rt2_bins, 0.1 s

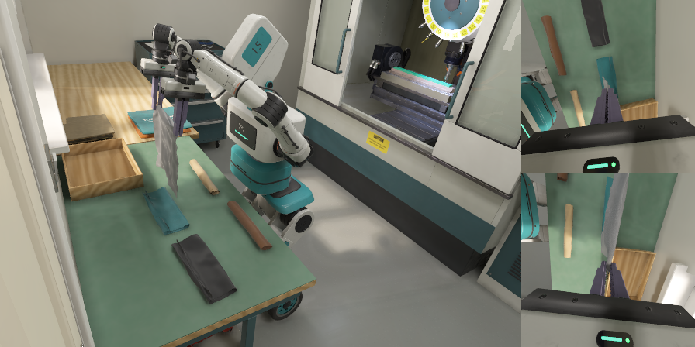R 434 -150 342, 16 -1 -99, 99 -6 16, 10. L 448 88 342, 16 -1 -99, 99 -6 16, 3. Base. Camera 843 1100 837, -51 -69 -51, -83 55 8

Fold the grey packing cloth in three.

0 128 128 128 128 128 128 244 128 128 128 128 128 128 255 128 128 128
